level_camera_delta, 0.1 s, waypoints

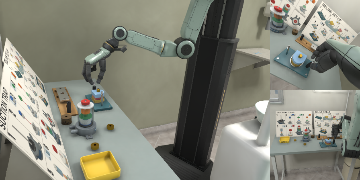R -173 409 1071, -2 100 -4, -90 -3 -43, 17, tips 19 38 149, 31 74 150, 8 74 150, -13 51 70. Base. Camera 1325, 3 38 92, 100 -7 0

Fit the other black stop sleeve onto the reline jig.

R490474478499500500518t500490500i500511500m500510500r500499506 B500500500
